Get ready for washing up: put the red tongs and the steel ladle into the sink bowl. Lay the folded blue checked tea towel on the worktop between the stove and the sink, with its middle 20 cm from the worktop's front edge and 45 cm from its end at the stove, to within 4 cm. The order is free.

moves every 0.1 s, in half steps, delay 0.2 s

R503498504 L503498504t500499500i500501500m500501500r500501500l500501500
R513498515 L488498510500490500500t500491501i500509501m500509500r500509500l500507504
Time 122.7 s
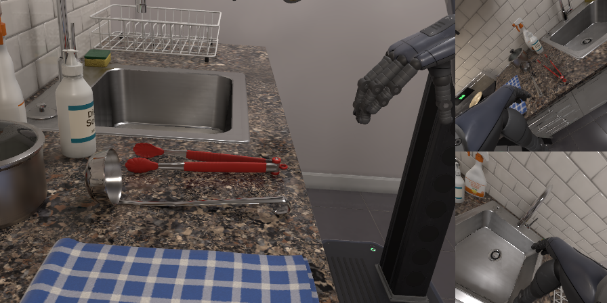C525 R491528546500600500400500501096t515488623i521606624m504606625r487607622l472604602e549521603 L563547396500600500600500499096t515512623i521394624m504394625r487393622l472396602e616540448

R527498536 L465496521501476503500t500489501i500513501m500512500r500512500l500508504
R541500562 L444496532502462505500t500485501i500514501m500512500r500512500
R553500582 L427494544502450505500t500494500i500505500m500510500r500510500l501507503
R560500590 L420494550503444504500t500495500i500504500m500505500r500505500l501506503
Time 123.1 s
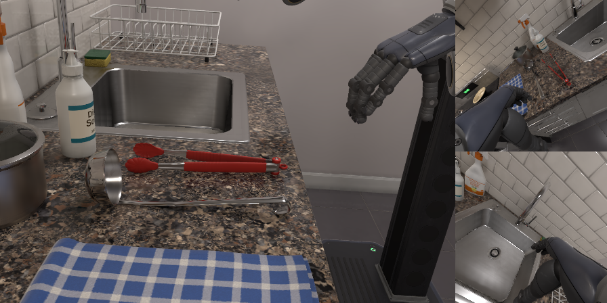C525 R496528553500600500400500501096t515488623i521606624m504606625r487607622l472604602e551525608 L556547400498600501599502515079t515501624i521407626m504405625r487405622l472403606e613543452

R563500589 L418494549502442505500t500498500i500500499m500501500r500504500
R556498577 L417496546504442506500t500490500i500505500m500501500
R544498560e521518539 L417496546504442506500t500499500i500501500
R527500536e512508526 L417496546504442506500t500493500i500504500m500503500
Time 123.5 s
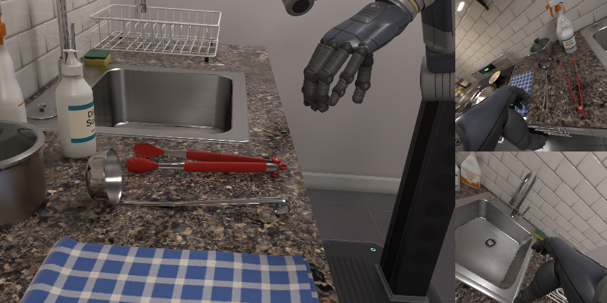C525 R508528572499600499400499502096t515488623i521606624m504606625r487607622l472604602e557534619 L538546410494600502583504555069t515494624i521411625m504410625r488411622l473411609e605549459

R513500515 L417496546502442505500t500503500i500499500m500501500
L417496546502442505500
L417496546504442506500e430476506
L417494546504442506500t500502500e423466507
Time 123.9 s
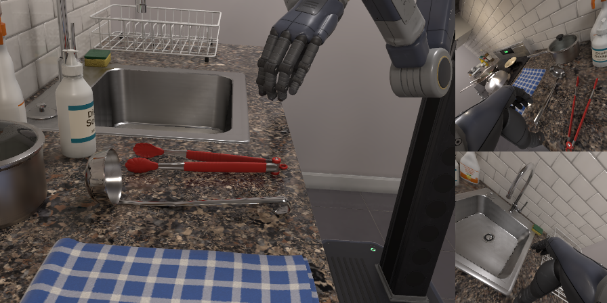C525 R512528576500600500400500501096t515488623i521606624m504606625r487607622l472604602e559535623 L519545420490600500552505585066t515493625i521412625m504412625r488411622l473411609e592548462

L419494547502442505500e415460514
L430494543502448505500
L445496535502460505500
L467496522501474503500
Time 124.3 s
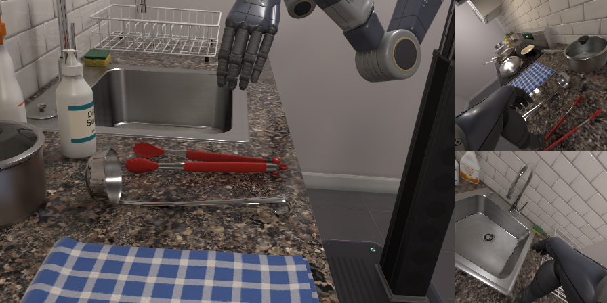C525 R512528576500600500400500501096t515488623i521606624m504606625r487607622l472604602e559535623 L501545429487599497512504599068t515494625i521412625m504412625r488411622l473411609e575540465

L488496510
hold
hold
hold
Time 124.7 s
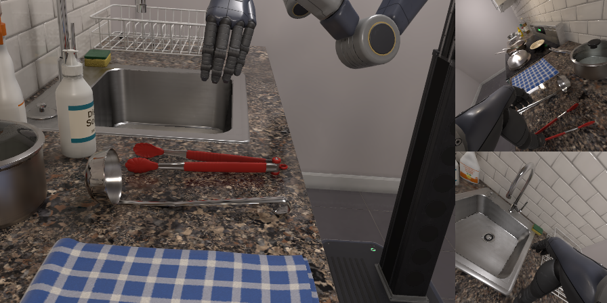C525 R512528576500600500400500501096t515488623i521606624m504606625r487607622l472604602e559535623 L496544432486599496501504600068t515494625i521412625m504412625r488411622l473411609e570537467

L502500501
hold
R502500505
hold
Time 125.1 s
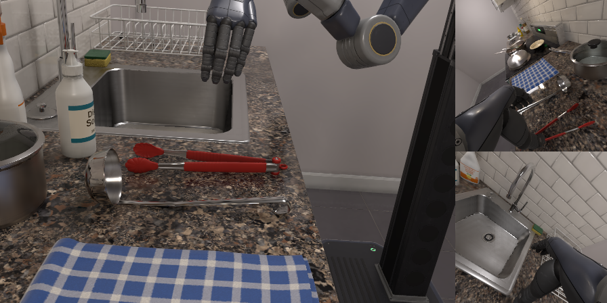C525 R512528576500600500400500501096t515488623i521606624m504606625r487607622l472604602e559535623 L496544432486599496501504600068t515494625i521412625m504412625r488411622l473411609e570537467

hold
R504498502
R504502502 L504502502
R504514502e500516500 L504514502e498514499
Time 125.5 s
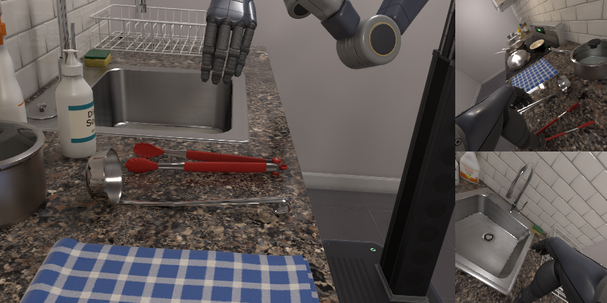C525 R512528576500600500400500501096t515488623i521606624m504606625r487607622l472604602e559535623 L496544432486599496501504600068t515494625i521412625m504412625r488411622l473411609e570537467

R504530502e499532502 L501528503e496530498
R501542503e499542502 L501540503e498540499
R501550503e505548503 L501548503e501544503
R502550501e506548501 L504548502e501544503
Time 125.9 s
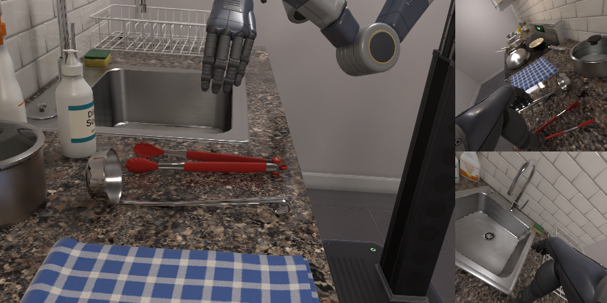C525 R512533576500600500400500501096t515488623i521606624m504606625r487607622l472604602e559539623 L496549432486599496501504600068t515494625i521412625m504412625r488411622l473411609e570540467

R504542502e502542501 L504542502e499540502
R504536502e500540500 L502536501e497538501
R503538504e500540500 L502536501e497538501
R501540503e500540500 L502536501e498538499
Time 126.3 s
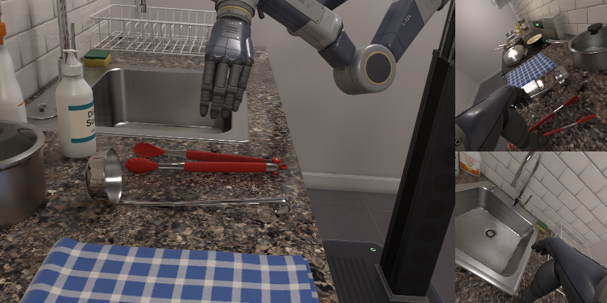C525 R512544576500600500400500501096t515488623i521606624m504606625r487607622l472604602e560551623 L496561432486599496501504600068t515494625i521412625m504412625r488411622l473411609e571552467

R502540501e500540500 L504538502e498538499
R504536502e498538499 L503536504e497538501
R504530502e494534499 L503530504e496536500
R502518501e492524498 L502516501e493526496
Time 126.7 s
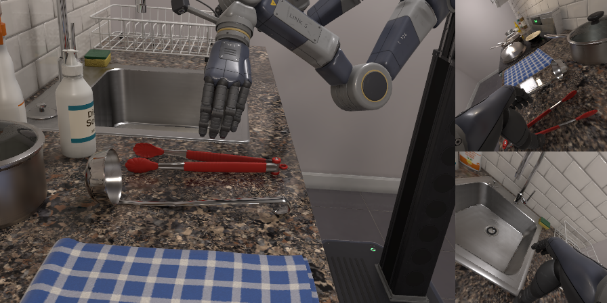C525 R512553576500600500400500501096t515488623i521606624m504606625r487607622l472604602e560560623 L496570432486599496501504600068t515494625i521412625m504412625r488411622l473411609e571561467

R502506501 L502504501
hold
hold
hold
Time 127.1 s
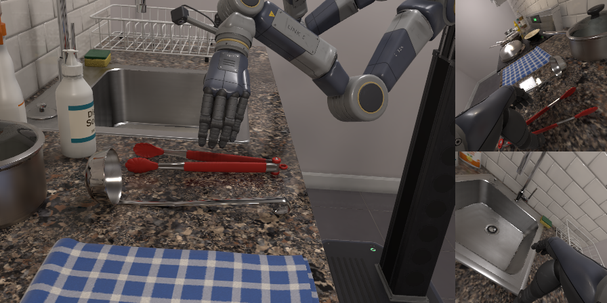C525 R512555576500600500400500501096t515488623i521606624m504606625r487607622l472604602e559563623 L496572432486599496501504600068t515494625i521412625m504412625r488411622l473411609e570564467

hold
L504516502i500501500r500503500l499501500
L506532501t500490500i500505500m500503500
L504542500t500497500i500503500
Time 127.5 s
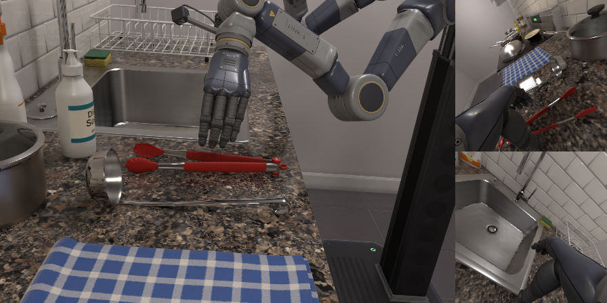C525 R512556576500600500400500501096t515488623i521606624m504606625r487607622l472604602e559563623 L496572432486599496501504600068t515494625i521412625m504412625r488411622l473411609e570564467

L500544500t500492500i500505500m500503500r500505500l499502499
L497542501t501481497i500512499m500507499
L497534501t500499500i500501500m500501500
L499518502t501487498i500508499m500506499
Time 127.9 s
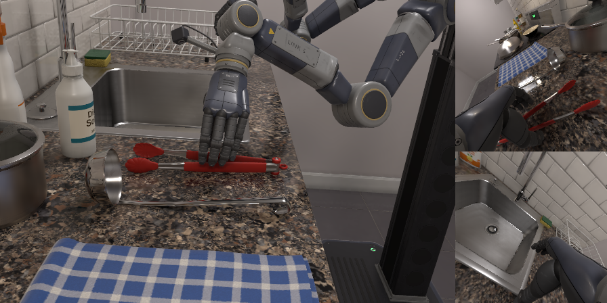C525 R512556576500600500400500501096t515488623i521606624m504606625r487607622l472604602e559563623 L496582431486599496501504600057t515488625i521417625m504415625r488416622l473416610e573568469

Lt499510501i500497501m500501501
L504500502500498500500t500507500i500498500m500501500
Lt499504500i500499500m500503500r500504500l500504500
Lt500501500m500505500r500505500l500505500
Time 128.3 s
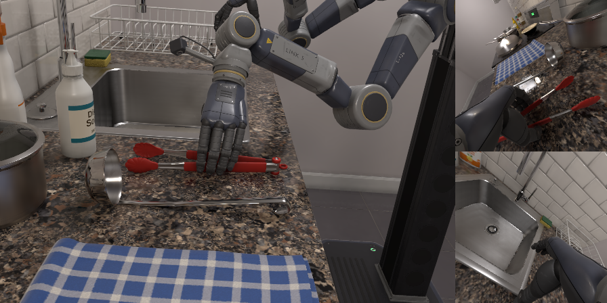C525 R512556576500600500400500501096t515488623i521606624m504606625r487607622l472604602e559563623 L496586431486599496501504600051t515485624i521419626m504419625r488418622l472416609e574570470

Li500501500r500505500l500505500
Li500499500m500505500r500505500l500505500
Lt501492500i500504500m500501500
Lt502477496i500512499m500505499
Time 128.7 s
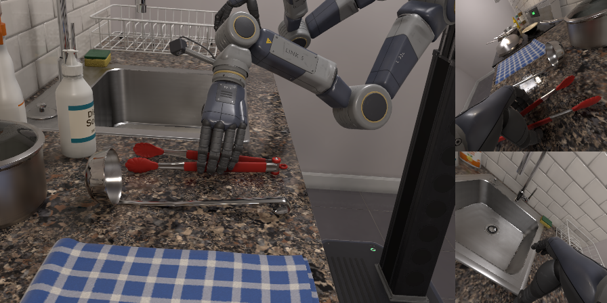C525 R512556576500600500400500501096t515488623i521606624m504606625r487607622l472604602e559563623 L496586431486599496500504600049t515486624i521420625m504423625r488424622l472422609e574570470

Lt503464490i499519497m500508498
Lt503466488i499518496m500510497
Lt502473489i499522494m500512497r500502500l501502500
Lt501486495i500521494m500511498r500509500l501509500
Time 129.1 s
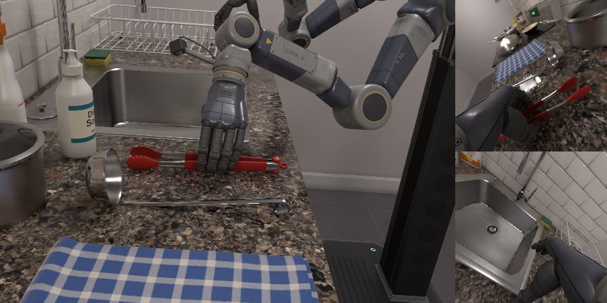C525 R512556576500600500400500501096t515488623i521606624m504606625r487607622l472604602e559563623 L496586431487599496500504600012t517458619i520432624m504431624r488426622l472424609e574570470

L502494501t500492498r500510500l500509500
L502480501t499497500i500515496m500507499r500509500l500508500
L501462503t500492498m500507499r500506500l500506500
L501446503t501487496r500504500
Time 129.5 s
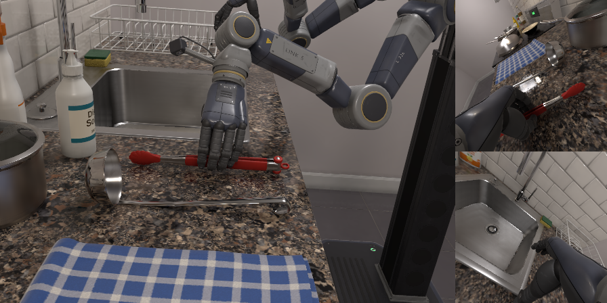C525 R512556576500600500400500501096t515488623i521606624m504606625r487607622l472604602e559563623 L496585431487599496500504600007t516460621i521439624m504437624r488435622l472433609e574569470

L504438502t502483493i500511496l500503500
L504444502t502479491i500513496m501505498r500504499
L503458504t502476488i500515494m501507497r500505498
L501478503t502475487i499517493
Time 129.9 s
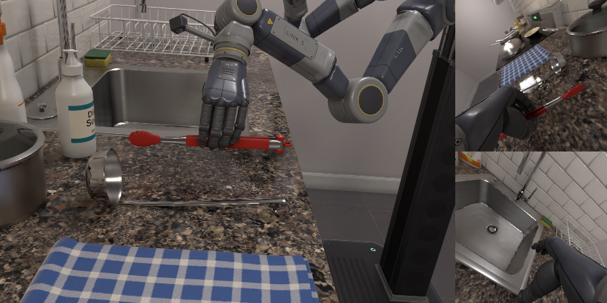C525 R512556576500600500400500501096t515488623i521606624m504606625r487607622l472604602e559563623 L496573431486599496500504600006t516460622i521439624m504439624r487438622l472438609e570565468

Lt502474487i499520492m500510496l500503500
hold
Lm500510496
hold
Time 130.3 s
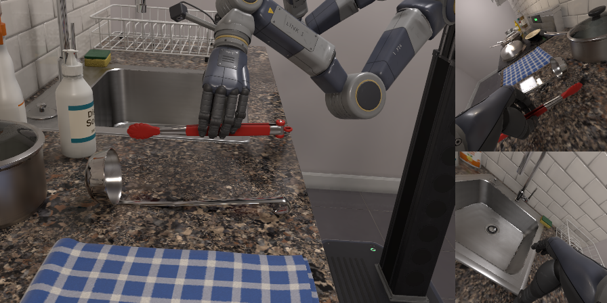C525 R512556576500600500400500501096t515488623i521606624m504606625r487607622l472604602e559563623 L496571431487599496500504600005t517460622i522439624m504439624r487440621l472439609e569563467

L504496502t501473487l501502499
L505496503
L505494503
hold
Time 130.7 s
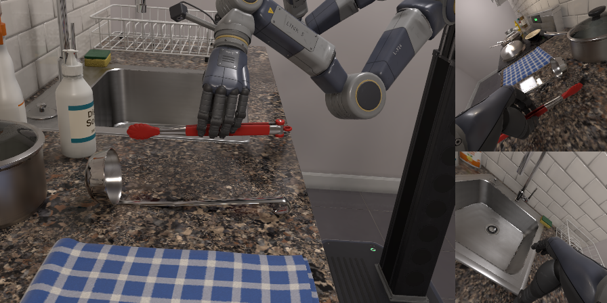C525 R512556576500600500400500501096t515488623i521606624m504606625r487607622l472604602e559563623 L496571431486599496500504600005t517460622i523440624m504440624r487440621l473441609e569563467

Ll499500500
hold
hold
L496494527502508501500t500473487m501510496l501501500e497498501
L488492556502514501500e494500508
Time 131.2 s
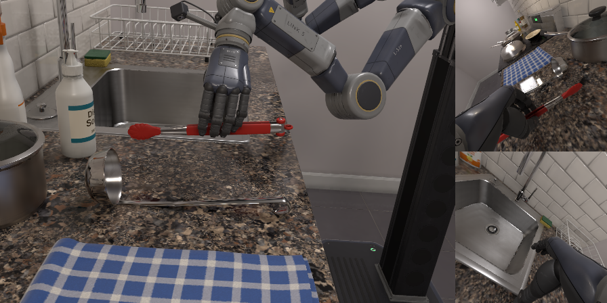C525 R512556576500600500400500501096t515488623i521606624m504606625r487607622l472604602e559563623 L496570431486599496500504600005t517460622i523440624m504440624r487441621l472441609e569563467

L480492581503520499500
L474492597504526497500
L474492603504528497500
L473494605504528500500
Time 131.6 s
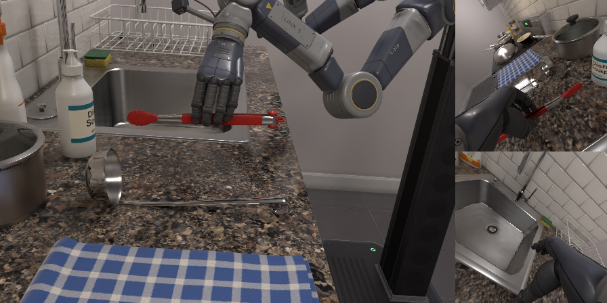C525 R512556576500600500400500501096t515488623i521606624m504606625r487607622l472604602e559563623 L491569447487599501515501599006t517461623i523440624m505441624r487441621l473441609e567564471

L473494605504528500500m500510495
L472494602504526500500e477490529
L471496604505526498500e475488528
L471498604504528497500e475490532
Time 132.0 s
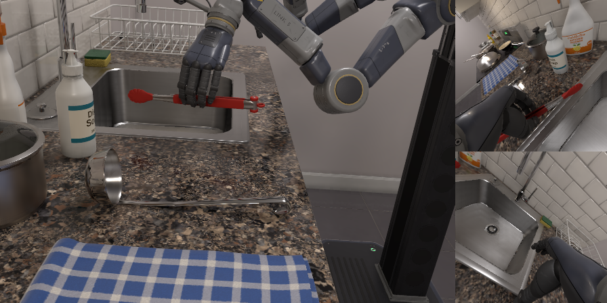C525 R512556576500600500400500501096t515488623i521606624m504606625r487607622l472604602e559563623 L486568467488599505533499594006t517461623i523440624m505441624r487441621l473441609e564564476

L472500602503528499500t499473487m500511494r501502499e478490536
L472502602504528500500e480488537
L472510602504528500500e481490538
L473522596504526500500
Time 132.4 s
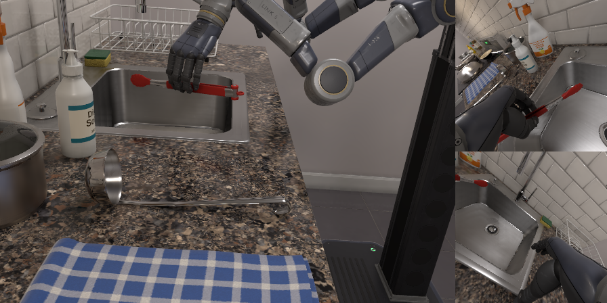C525 R512556576500600500400500501096t515488623i521606624m504606625r487607622l472604602e559563623 L479569490491599510551496586005t517461623i523440624m505441624r488441621l473441609e558562483

L472550575503518499500
L472576548503508499500
L477594524
L479602505
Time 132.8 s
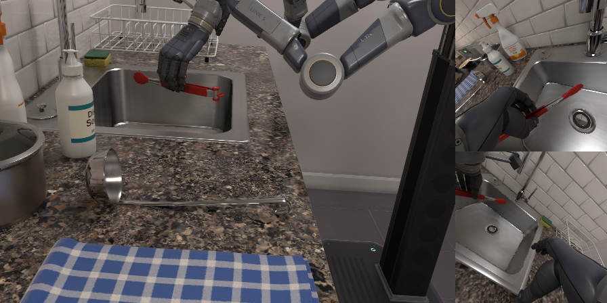C525 R512556577500600500400500501096t515488623i521606624m504606625r487607622l472604602e559563623 L472580510495599514565493576006t517461623i523441624m504441624r488441621l473441609e556562493

L483606498
L483604498
L481602497499500502500e505508507
L484600496t499473487i497518492m500511494r500501500e500502509
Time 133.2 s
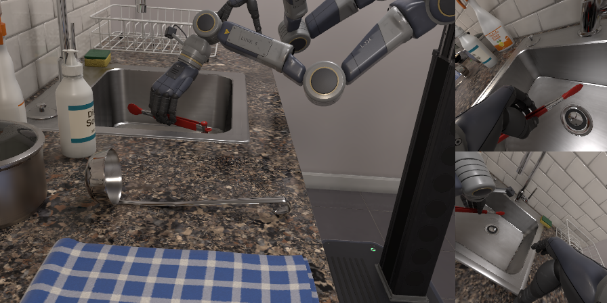C525 R512556576500600500400500501096t515488623i521606624m504606625r487607622l472604602e559563623 L467600511495599515565492576006t517461623i523441624m504441624r488441621l473441609e559566495

L488582496e498498513
L492562498e496496512
L496544498
L501534498t500480491i500514495m501509495
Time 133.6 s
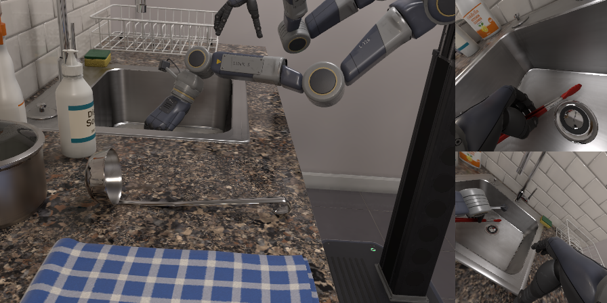C525 R512556577500600500400500501096t515488623i521606624m504606625r487607622l472604602e559563623 L464620511495599514565493575005t516461623i521441624m503441624r488441621l473442609e560567497

L503518499t500493498i500505499m501503499
Lt500501500i500499500m500499500r500499500l500499500
Lt500502500i500498500m500498500r500498500l500497500
Lt500503500i500497500m499497500r500496500l500496500
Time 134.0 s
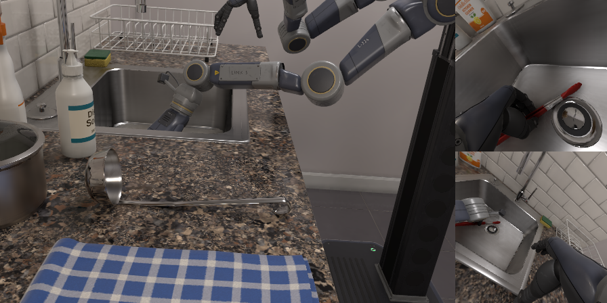C525 R512556577500600500400500501096t515488623i521606624m504606625r487607622l472604602e559563623 L463626511494599514565493576007t516462623i521440625m504441624r488441621l473442609e559567499

Lt500501499i500497499m500497499r500496500l500495500
Lt499511500i500488500m500489500r500487500l500489501
Lt499519500i500480500m501483500r500481500l498481501
Lt500519499i500480499m501482500r500483499l499483500
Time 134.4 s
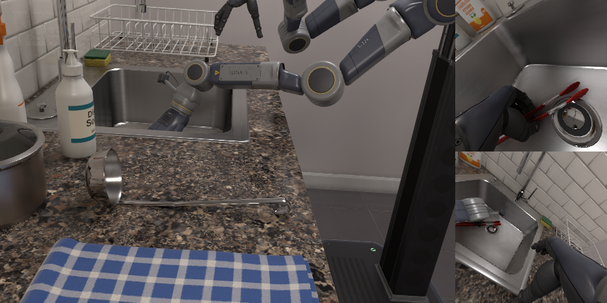C525 R512556577500600500400500501096t515488623i521606624m504606625r487607622l472604602e559563623 L463626511494599514565493576022t516471624i521434625m503435624r488435621l473437609e559567499

Lt500513498i500486498m502486499r500493500l500490499
L503498499t500502500i500501500m501498500
Lt500496501i500507501m500504501r500502501
Li500508501m499507501
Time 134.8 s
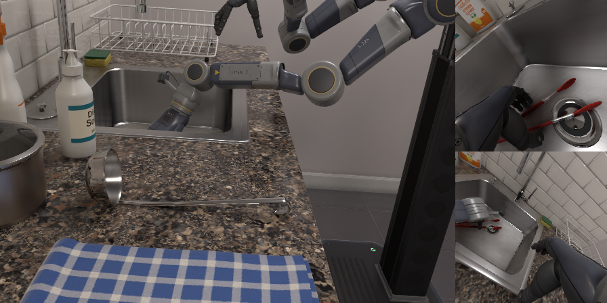C525 R512556577500600500400500501096t515488623i521606624m504606625r487607622l472604602e559563623 L463626511494599514565493576064t515492623i521412624m505414624r488418621l472418609e559567498

hold
Lt500498500i500502500
hold
Lt500505500i500495500m500495500r500495500l500494500
Lt500507500i500493500m500493500r500493500l500493500
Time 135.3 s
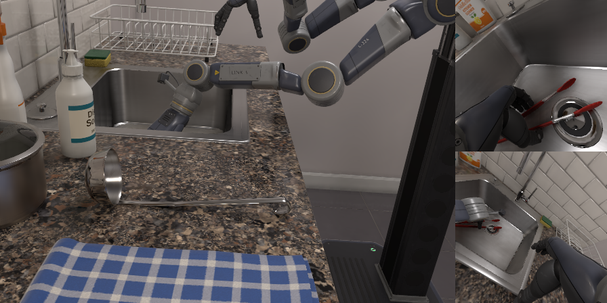C525 R512556577500600500400500501096t515488623i521606624m504606625r487607622l472604602e559563623 L463626511494599514565493576051t515486624i521420625m504421625r488420622l473418609e559567498

L502496501
Ll500499500
hold
hold
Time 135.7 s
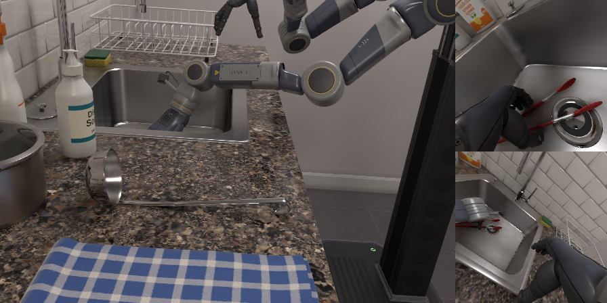C525 R512556577500600500400500501096t515488623i521606624m504606625r487607622l472604602e559563623 L463626511494599514565493576063t515492624i521414625m504414625r488413622l473411609e559567499

L503498499l500499500
hold
hold
L503500499
hold
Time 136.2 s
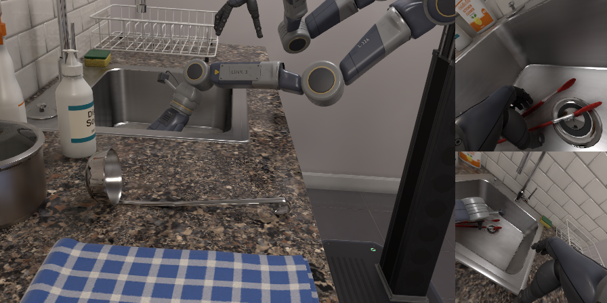C525 R512556577500600500400500501096t515488623i521606624m504606625r487607622l472604602e559563623 L463626511494599514565493576064t515493624i521414625m504414625r488413622l472411609e559567498

hold
L503498499
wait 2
L504472496
L506444492t500504500i500496500m500496500r500496500l500497499
L512420486500496504500t500512500i500488500m500487500r500488500l500490496
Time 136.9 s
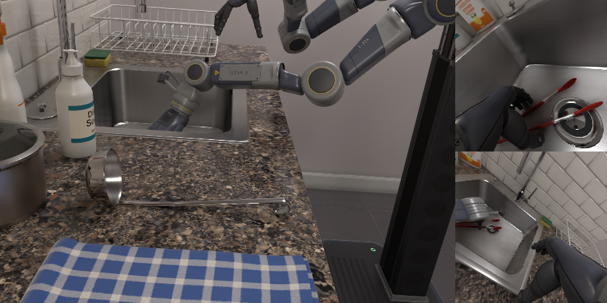C525 R512556577500600500400500501096t515488623i521606624m504606625r487607622l472604602e559563623 L463626510494599514565493576064t515493624i521414625m504414625r488413622l472411609e559567498

L519406480499492506500t500519499i500481499m500480500r500482500l500487494
L522398478496488507500l499488494
L523396476496486507500i500493499r500492499
L525396477496486509500
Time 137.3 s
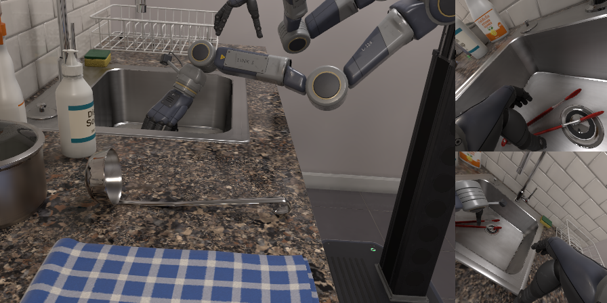C525 R512556577500600500400500501096t515488623i521606624m504606625r487607622l472604602e559563623 L466608507490599513562496578095t515508624i521397625m504398626r488398622l473401605e562569493

L523396476496488509500l500498499e491486482
L524398469497486510500e487480480
L523402462497486510500
L519412447496486509500
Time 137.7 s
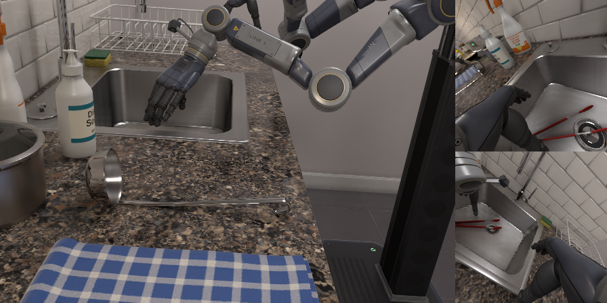C525 R512556577500600500400500501096t515488623i521606624m504606625r487607622l472604602e559563623 L470585501482598509554502584096t515512623i521394624m504393625r488394621l472396603e561567490

L518424433496486507500
L514440418498486508500
L509456406497486510500
L506470398496486509500e511494459
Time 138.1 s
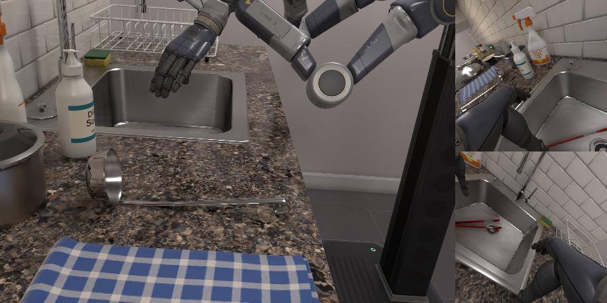C525 R512556577500600500400500501096t515488623i521606624m504606625r487607622l472604602e559563623 L474567488475597505544507589096t515512623i521394624m504393625r488394621l472396602e560564484

L504480397496488509500e514496458
L502486396497486510500e516498463
L502490396497486510500
L502490396496486509500
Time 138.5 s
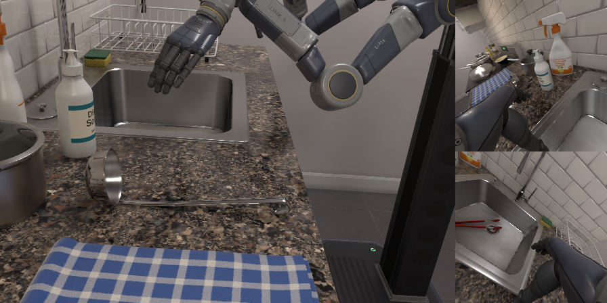C525 R512556576500600500400500501096t515488623i521606624m504606625r487607622l472604602e559563623 L475561466468595500534512593096t515512623i521394624m504393625r488394621l472396602e563563476

L502490396495486511500
L502490396495486511500
L500492397497486510500
L497494398497486510500e506482470
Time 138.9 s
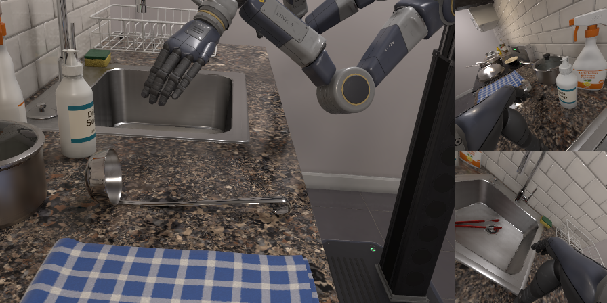C525 R512556576500600500400500501096t515488623i521606624m504606625r487607622l472604602e559563623 L474559442461592493523517596096t515512623i521394624m504393625r488394621l472396602e566562470

L495498397495486511500e506480470
L494504399495486511500
L492506403497486510500
L493506423496490507500
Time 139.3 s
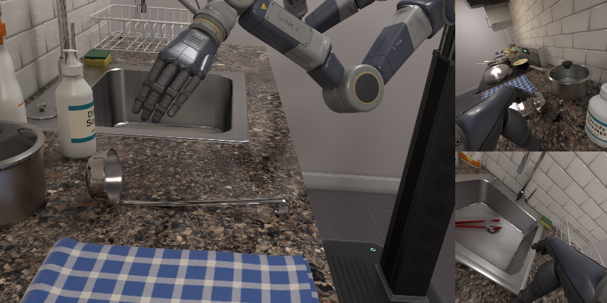C525 R512556576500600500400500501096t515488623i521606624m504606625r487607622l472604602e559563623 L473559422457589488513520597096t515512623i521394624m504393625r488394621l472396602e566559465

L495504446496492507500
L499500475
L500498496
hold
